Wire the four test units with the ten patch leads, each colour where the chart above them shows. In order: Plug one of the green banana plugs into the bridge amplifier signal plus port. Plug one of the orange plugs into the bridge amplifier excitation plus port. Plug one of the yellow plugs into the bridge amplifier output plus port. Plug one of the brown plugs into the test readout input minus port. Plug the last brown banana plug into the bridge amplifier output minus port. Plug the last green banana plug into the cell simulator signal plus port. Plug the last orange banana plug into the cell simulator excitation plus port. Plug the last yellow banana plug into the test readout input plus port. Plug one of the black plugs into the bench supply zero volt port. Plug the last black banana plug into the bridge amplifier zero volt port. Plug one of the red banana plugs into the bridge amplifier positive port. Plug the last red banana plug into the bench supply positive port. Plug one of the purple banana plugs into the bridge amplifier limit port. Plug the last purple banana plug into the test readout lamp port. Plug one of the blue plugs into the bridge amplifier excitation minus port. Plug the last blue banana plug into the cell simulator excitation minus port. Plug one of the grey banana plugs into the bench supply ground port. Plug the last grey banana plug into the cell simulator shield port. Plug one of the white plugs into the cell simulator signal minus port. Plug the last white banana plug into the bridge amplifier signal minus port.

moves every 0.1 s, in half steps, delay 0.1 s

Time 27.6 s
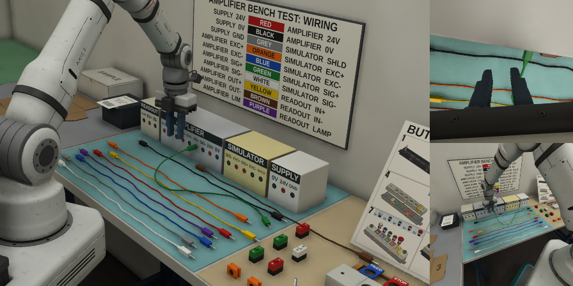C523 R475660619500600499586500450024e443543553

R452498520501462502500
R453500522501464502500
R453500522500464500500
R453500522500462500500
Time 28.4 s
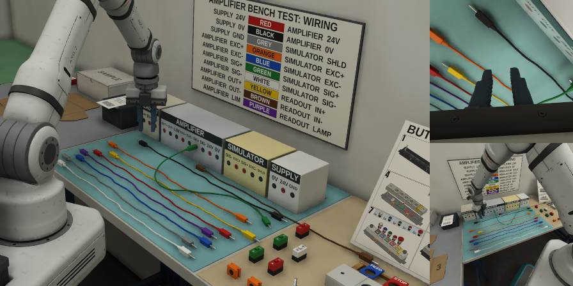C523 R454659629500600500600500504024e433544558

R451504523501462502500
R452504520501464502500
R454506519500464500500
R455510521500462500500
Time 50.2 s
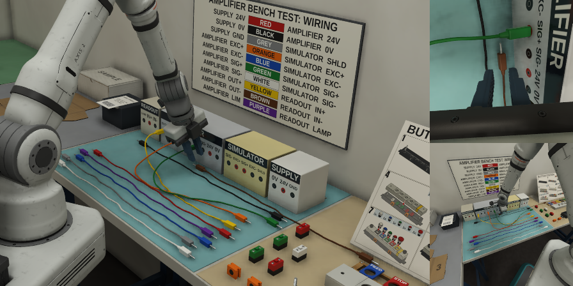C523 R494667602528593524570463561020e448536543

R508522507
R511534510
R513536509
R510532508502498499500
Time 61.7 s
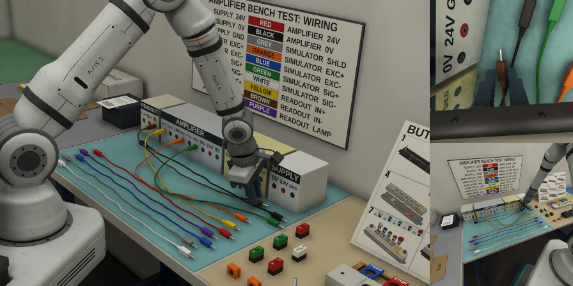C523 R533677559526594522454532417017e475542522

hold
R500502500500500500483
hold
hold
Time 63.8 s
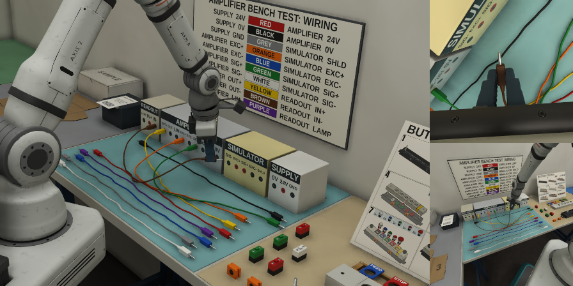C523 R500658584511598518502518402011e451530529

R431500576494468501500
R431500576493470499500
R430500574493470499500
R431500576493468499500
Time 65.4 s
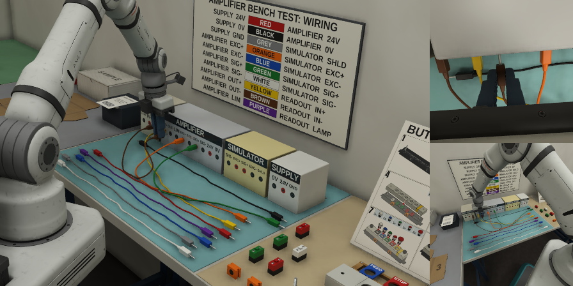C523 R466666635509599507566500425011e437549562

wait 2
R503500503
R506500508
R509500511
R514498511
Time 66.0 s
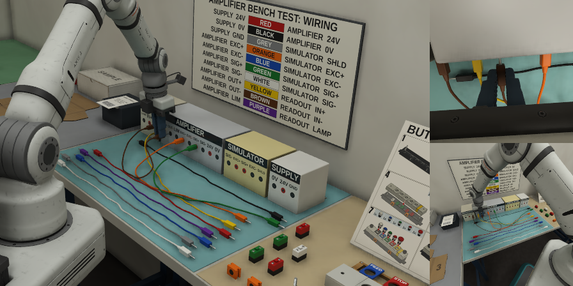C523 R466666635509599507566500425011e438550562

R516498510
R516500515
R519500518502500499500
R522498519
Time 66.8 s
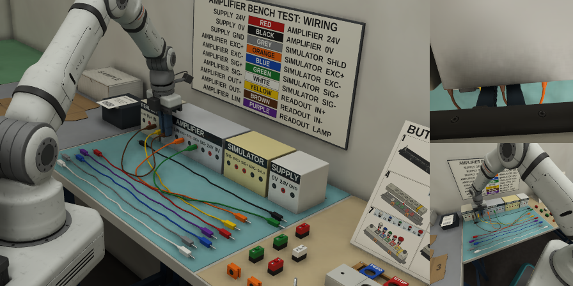C523 R470666639507600506566500425011e440554564

R497500497
hold
hold
R497498497498500501510
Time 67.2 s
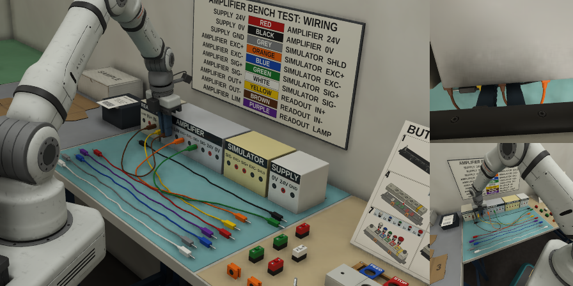C523 R470667639509599508566500425011e440552564

R497498497498500501509
R497498499
hold
hold
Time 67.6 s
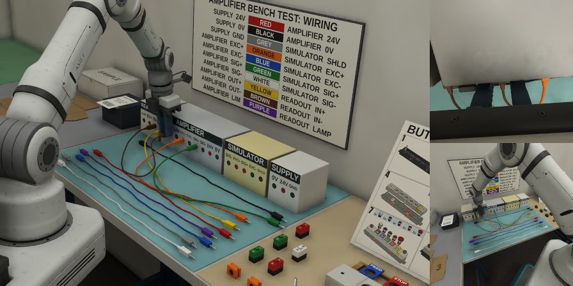C523 R470666639508599507566500424020e440552564

hold
hold
hold
R496484495
R495470485
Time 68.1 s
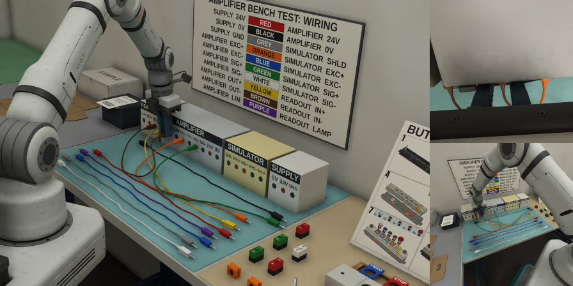C523 R470665638508599507566500425020e439552563

R510466460500510500500
R534472434499522503500
R551484419499532503500
R560494415498536501500
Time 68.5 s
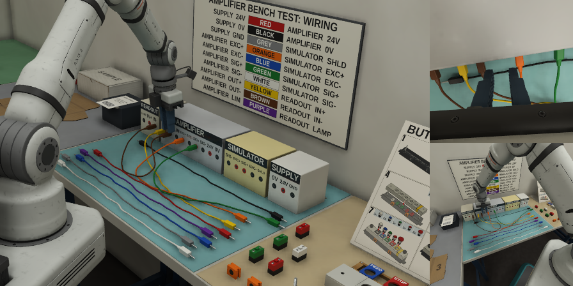C523 R476659626508600506554500416020e441544555

R562500414498536501500
R564500414499536503500
R564500414499538503500
R562498414497538503500
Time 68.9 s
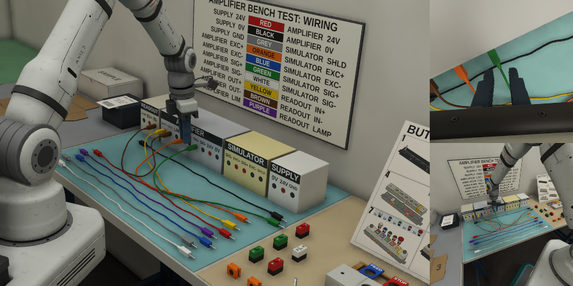C523 R489659607508600503528501404020e448539546

R562500414497536503500
R565500415499536503500
R562500414499538503500
R562500414499538503500
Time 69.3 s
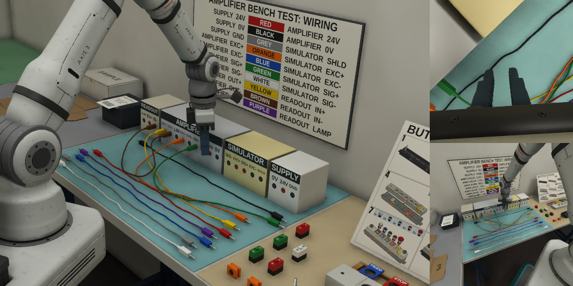C523 R503660588505600500501500400020e455536537

R563498416499538503500
R563500416501536502500
R563500416500536500500
R563500416499536503500
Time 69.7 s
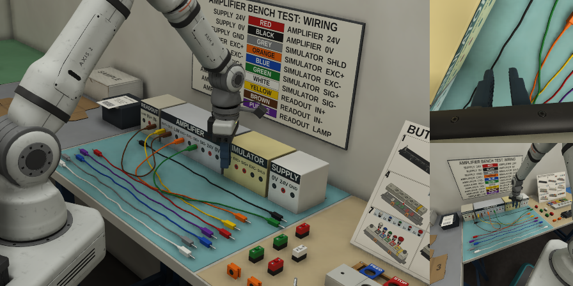C523 R515660571503600500476501403020e460535530

R563500416499538503500
R563502416501538502500
R560506415501536502500
R561512417501536502500
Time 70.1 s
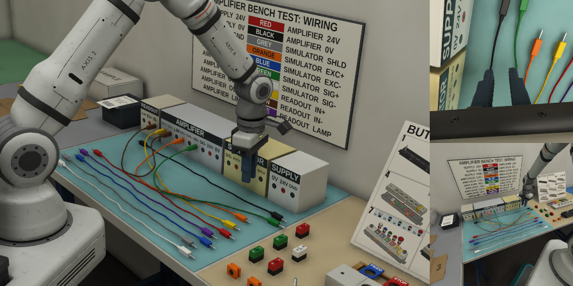C523 R530660550501600500447500415020e470536519

R558524425501534502500
R548532436500528500500
R533530456500516500500
R519522474
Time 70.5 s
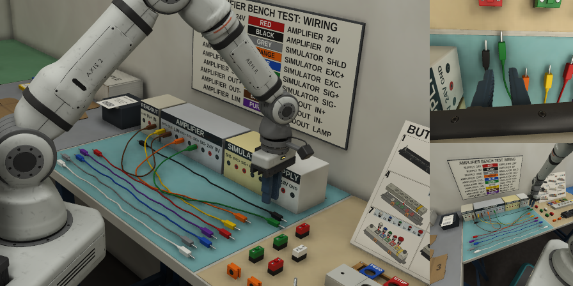C523 R540666536500600500431500428020e478541513

R508510488
hold
R498500501
hold
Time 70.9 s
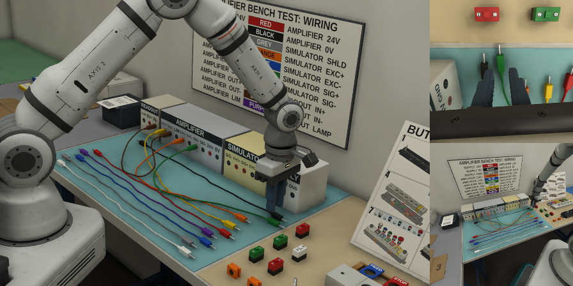C523 R541667535500600500431500428020e479542513

R500502500
R500512500
R500524500
R498534501500502500500
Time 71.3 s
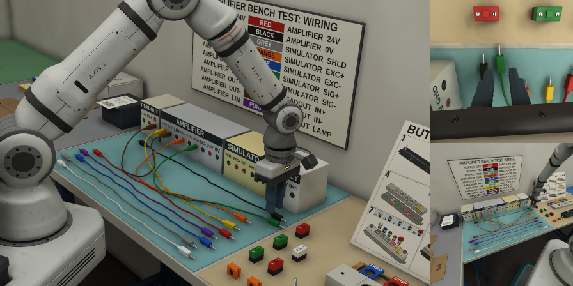C523 R541670535500600500431500428020e481543513

R498538501
R500534500
R500524500
R500514500
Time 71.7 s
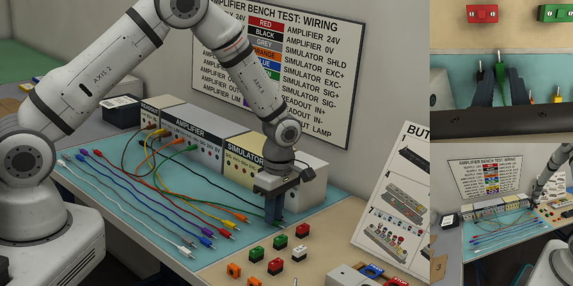C523 R541677535500600500430500428020e484547515

hold
hold
R500498500500500500480
hold
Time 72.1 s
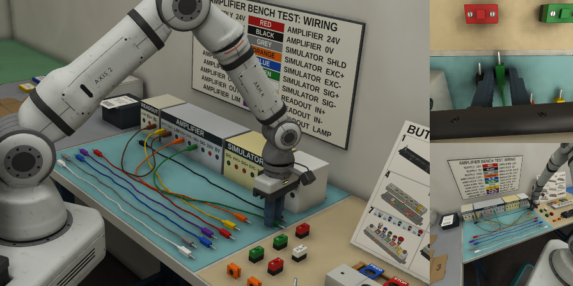C523 R541678535500600500430500428016e484548515

hold
hold
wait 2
R499484498
R499468498500498500500
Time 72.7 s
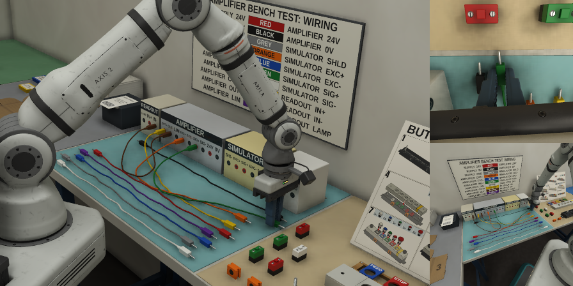C523 R541678535500600500430500428011e484547514

R499456498500490500500
R498452501500480500500
R495450504500472500500
R489454509498466501500
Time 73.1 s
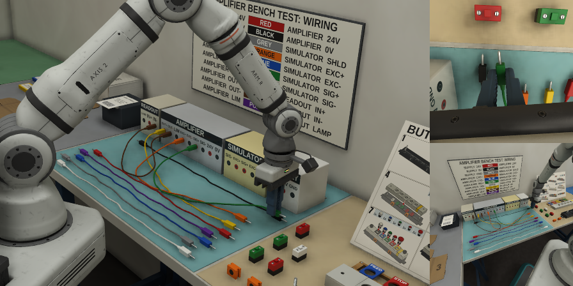C523 R540668535500600500438500421011e479541513

R481462520498464501500
R476472529500464500500
R471482533500464500500
R468488537501464502500
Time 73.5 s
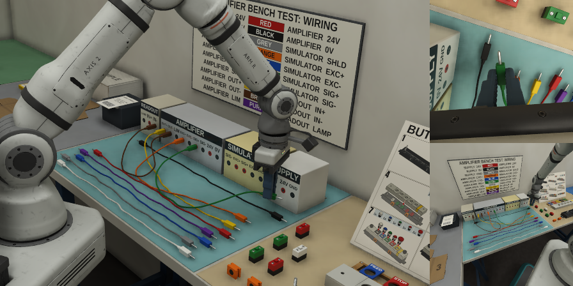C523 R536660540500600500461500408011e473537515

R468494537501464502500
R468498537500464500500
R468498537500466500500
R467500537500466500500
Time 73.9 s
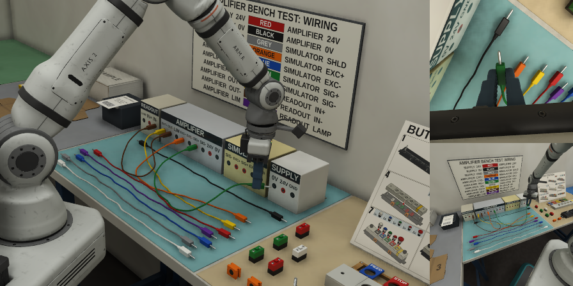C523 R529659548500600499488499401011e469535518

R467500537501464502500
R469500538503464501500
R469500538502464499500
R468500537500464500500
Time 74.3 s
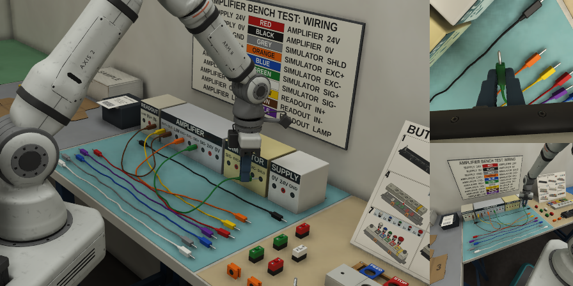C523 R522659557500600500515500401011e466535522

R469502538500464500500
R472504539500464500500
R477510541500464500500
R484514542501464502500
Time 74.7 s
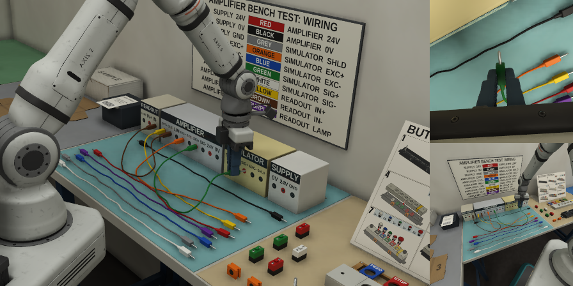C523 R517660564500600500538500408011e463535526

R498524538501464502500
R509528533500466500500
R513526523500478500500
R514520516502488499500
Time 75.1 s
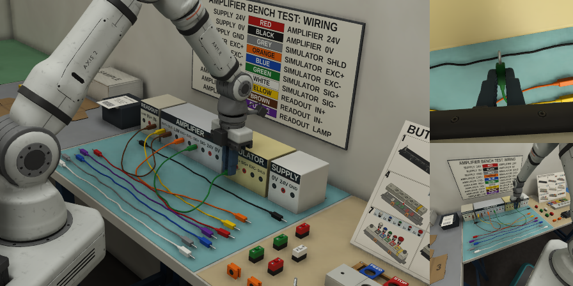C523 R516665573500600500563500423011e466540532

R510512507
hold
hold
hold
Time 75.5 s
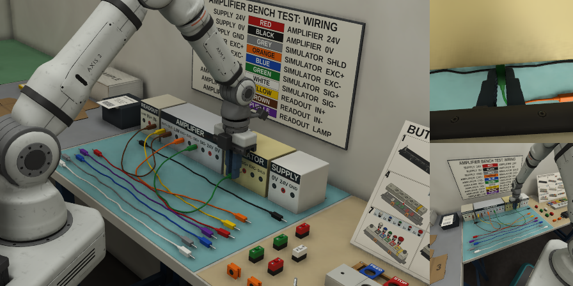C523 R518668575500600500566500425011e467542533

R503498503
R507498506
R509500509
R512500512
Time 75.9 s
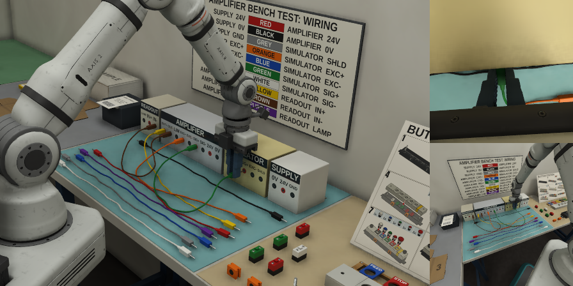C523 R519668576500600500566500425011e468543534

R515498513
R515498513
R522500519
R523500520
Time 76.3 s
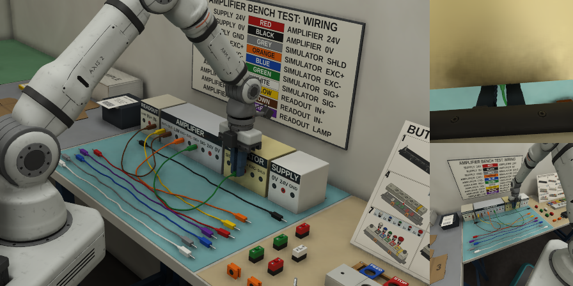C523 R522667578499600500566500425011e470545535

R522500519501500497500
hold
R508500507
R500500500
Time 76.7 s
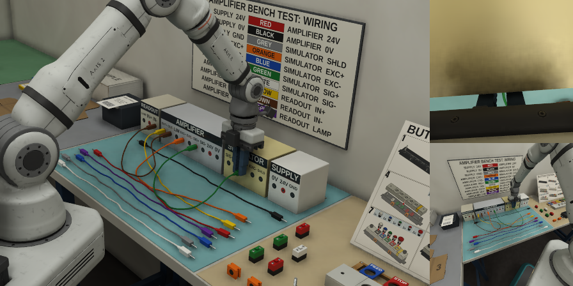C523 R522667579499600499566500425011e470546536

R497500497
hold
hold
R497498497498500501510
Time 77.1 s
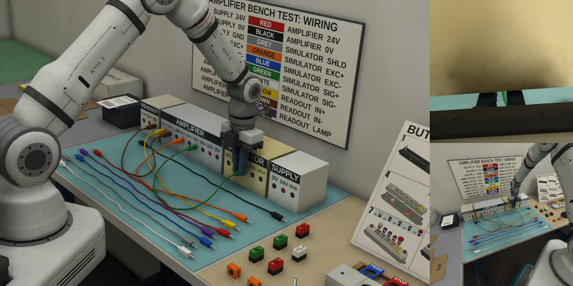C523 R522668579500600500566500425011e469545535

R497498497498500501509
hold
R500500500
hold
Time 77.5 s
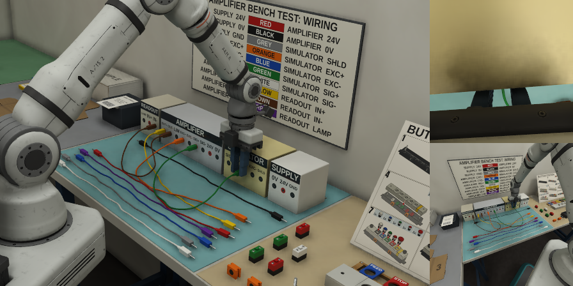C523 R522667578500600499566500425020e469545535

hold
hold
R496484495
R491472491
R492468484502508499500
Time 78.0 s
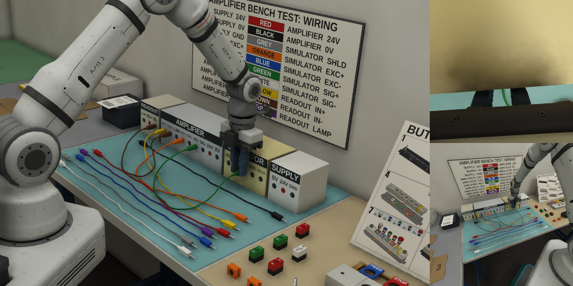C523 R521665578500600499566500425020e468543534

R494472478500518500504
R496480473500526500500
R499488470500532500500
R500494467500536500500
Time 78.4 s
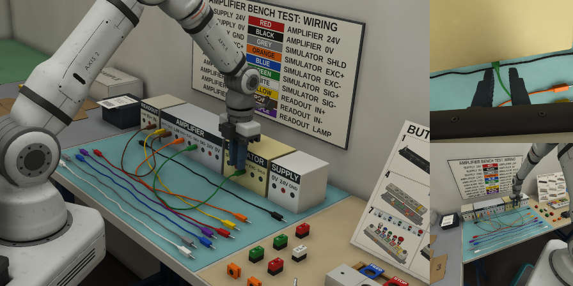C523 R520660573500600500554500416024e466538530

R502496471500536500500
R501498469500536500500
R503498468500536500500
R503498468500534500500
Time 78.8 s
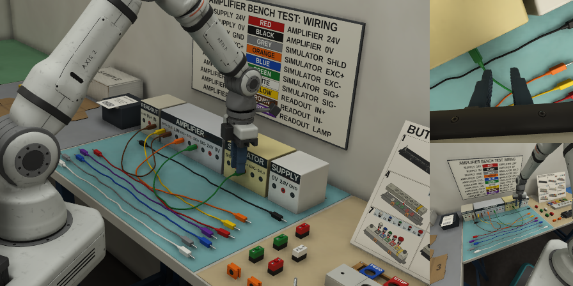C523 R520660566500600500529500404024e465536526

R503500468500534500500
R501500469500536500500
R501502469500536500500
R503502468500536500500
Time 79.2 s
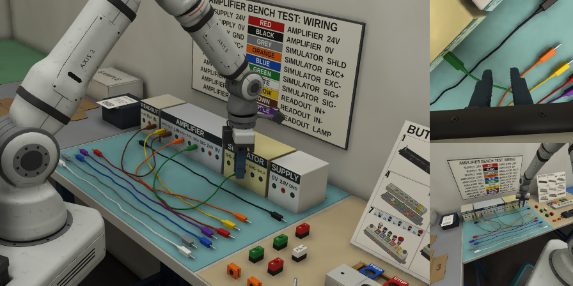C523 R521659559500600500502500400024e465535522

R503504468498536501500
R503504468500536500500
R503506468500534500500
R501508469500534500500
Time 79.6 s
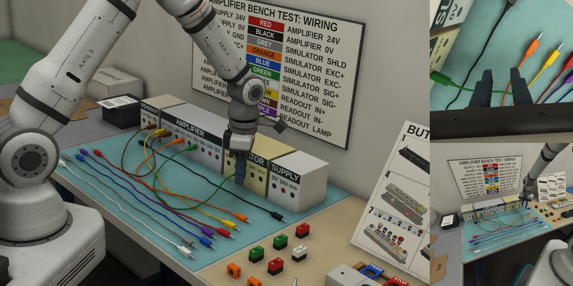C523 R521660552500600500475500403024e466534519

R502508471500536500500
R502510471500536500500
R502514471500536500500
R501516473500536500500
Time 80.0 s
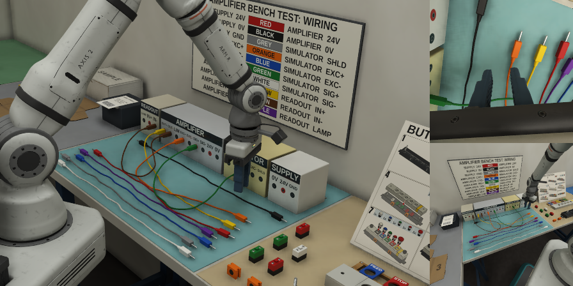C523 R522663545500600500450500413024e467534517

R500516476500534500500
R501518478498526501500
R501516482498516501500
R500510491499508498500
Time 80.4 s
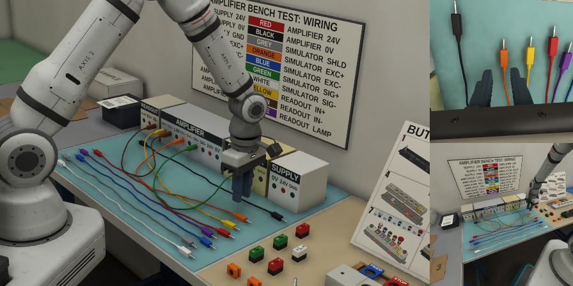C523 R522667540499600500432499427024e470535515

hold
R500500500500500500500
R500500500
R500502500
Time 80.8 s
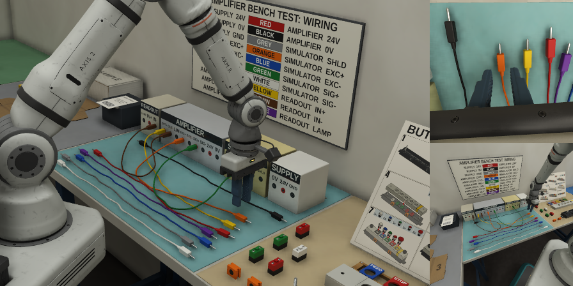C523 R522667540500600500430500428024e470535515

R500512500
R500524500500502500500
R500534500
R500536500
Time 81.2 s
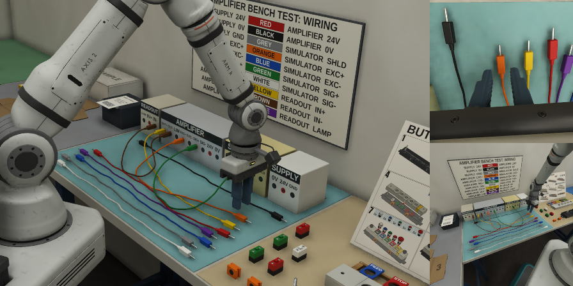C523 R522670540500600500430500429024e471536516

R500534500
R500526500
R500514500
hold
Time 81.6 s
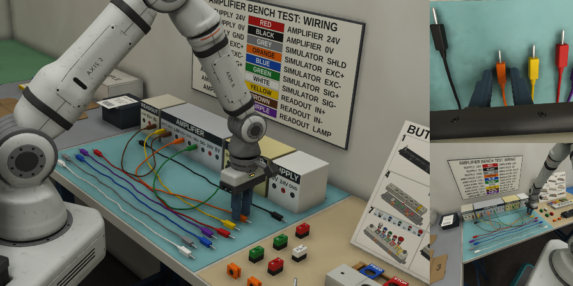C523 R522678540500600500430499429024e476541518

hold
R500498500500502500476
hold
hold
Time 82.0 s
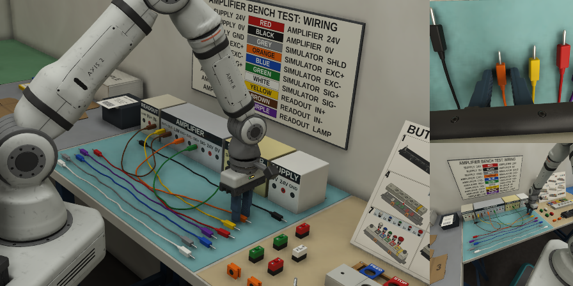C523 R522678540500600500429500429020e476541518

R500500500
hold
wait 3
R500484500
R500468500500498500500
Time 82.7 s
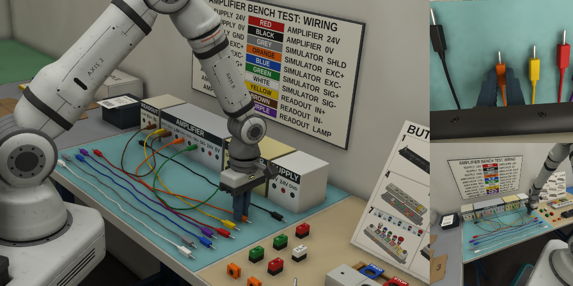C523 R522678540500600500429500429011e475540518

R500458500500490500500
R498454501500480500500
R497454503500472500500
R495456509500466500500
